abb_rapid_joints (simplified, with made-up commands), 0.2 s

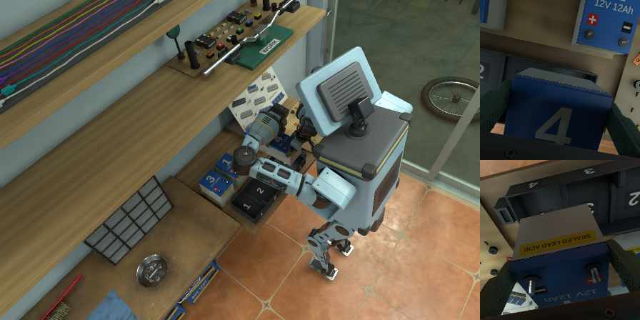R joints 108 5 -86 124 82 -98 117, 286 36 225, 37 1 -93, -2 100 0, 99. L joints 112 21 -94 108 91 -86 -92, 407 38 224, 20 0 -98, 1 -100 0, 99. Torso joints 519. Base. Camera -284 856 1474, 47 -39 -79, -76 -64 -14
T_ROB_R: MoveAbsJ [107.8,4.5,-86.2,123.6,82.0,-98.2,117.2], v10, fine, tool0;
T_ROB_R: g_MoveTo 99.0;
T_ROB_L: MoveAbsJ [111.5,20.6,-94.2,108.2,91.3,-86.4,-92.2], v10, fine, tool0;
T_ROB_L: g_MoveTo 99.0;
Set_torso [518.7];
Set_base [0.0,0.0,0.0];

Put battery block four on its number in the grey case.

T_ROB_R: MoveAbsJ [107.7,5.3,-85.8,124.1,82.7,-98.4,117.1], v40, fine, tool0;
T_ROB_R: g_MoveTo 88.9;
T_ROB_L: MoveAbsJ [111.9,19.9,-93.7,107.2,92.2,-87.1,-93.0], v60, fine, tool0;
T_ROB_L: g_MoveTo 89.0;
Set_torso [520.0];
Set_base [1.1,-9.7,0.0];
